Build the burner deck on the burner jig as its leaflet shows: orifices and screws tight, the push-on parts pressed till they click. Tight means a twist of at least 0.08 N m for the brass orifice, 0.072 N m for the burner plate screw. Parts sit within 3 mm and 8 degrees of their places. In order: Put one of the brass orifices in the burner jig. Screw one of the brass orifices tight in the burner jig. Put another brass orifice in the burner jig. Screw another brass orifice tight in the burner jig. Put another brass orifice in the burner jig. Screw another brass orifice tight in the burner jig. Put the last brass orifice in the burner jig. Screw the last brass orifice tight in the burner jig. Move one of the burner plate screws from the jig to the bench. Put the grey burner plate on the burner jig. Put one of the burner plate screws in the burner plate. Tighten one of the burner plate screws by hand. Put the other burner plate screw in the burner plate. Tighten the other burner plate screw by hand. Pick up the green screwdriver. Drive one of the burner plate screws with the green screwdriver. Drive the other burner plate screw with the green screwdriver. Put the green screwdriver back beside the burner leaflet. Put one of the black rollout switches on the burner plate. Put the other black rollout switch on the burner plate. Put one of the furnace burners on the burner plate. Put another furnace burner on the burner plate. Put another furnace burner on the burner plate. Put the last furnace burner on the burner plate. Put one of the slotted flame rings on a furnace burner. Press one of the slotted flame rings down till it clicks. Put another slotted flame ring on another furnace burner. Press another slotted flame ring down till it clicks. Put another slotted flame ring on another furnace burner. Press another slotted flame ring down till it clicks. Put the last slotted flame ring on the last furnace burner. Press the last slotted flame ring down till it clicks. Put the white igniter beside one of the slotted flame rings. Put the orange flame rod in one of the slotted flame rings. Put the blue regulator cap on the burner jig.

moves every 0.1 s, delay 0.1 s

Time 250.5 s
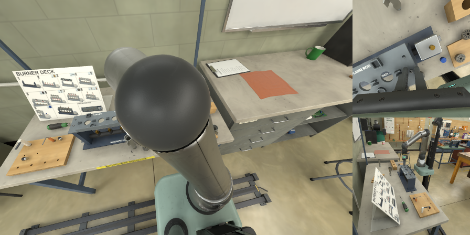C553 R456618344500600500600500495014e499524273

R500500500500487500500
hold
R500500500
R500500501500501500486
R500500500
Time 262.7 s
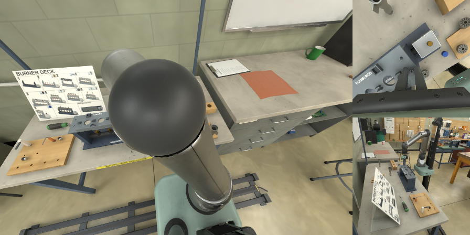C553 R456618344500600500597500477014e499524273

R500500500500472500500
R500500500500488500500
R500500500
hold
R499500500500500500486
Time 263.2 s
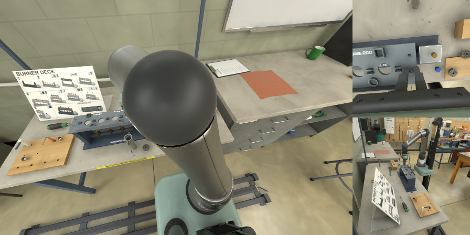C553 R456619344500600500598500521014e501523274

R500500500
hold
hold
R499500500500503500500
R499500500500515500500
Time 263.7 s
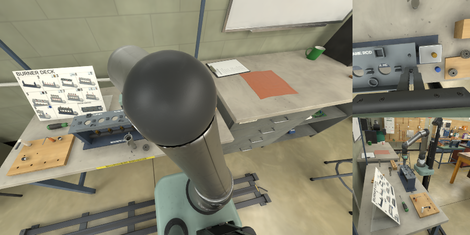C553 R456619344500600500598500520008e501523274

R499500500500529501500
R499500500500541501500e491503493
R499500500500550500500
R499500500500553500500
R499500500500552500500e485506490
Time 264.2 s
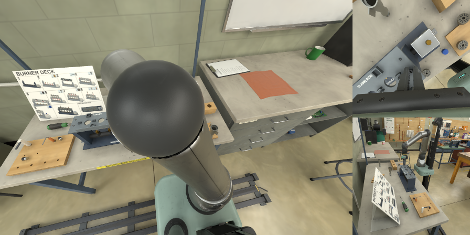C553 R456619344500600500588500452008e497524272

R499500500500553500500
R499500500500553500500e482509488
R499500500500553500500e479510487
R499500500500552500500e478512486
R499500500500552500500
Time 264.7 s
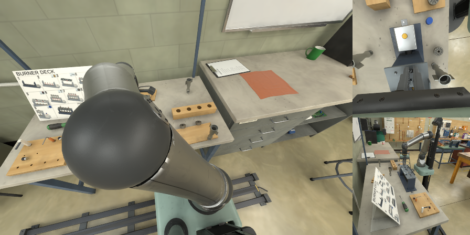C553 R456619344500600500505500400008e488529265

R499500500500553500500e476516487
R499500500500553500500e474518486
R499500500500552500500e474520487
R499500500500552500500
R499500500500552500500e475522490
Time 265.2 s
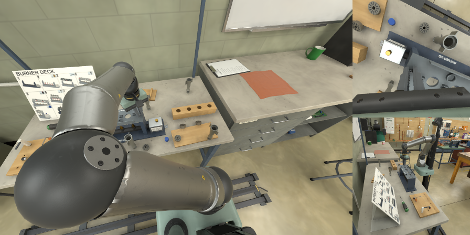C553 R456618344500600500418500443008e475538258

R499500500500552500500
R499500500500552500500e476525493
R499500500500553500500
R499500500500552500500e479525495
R499500500500545500500
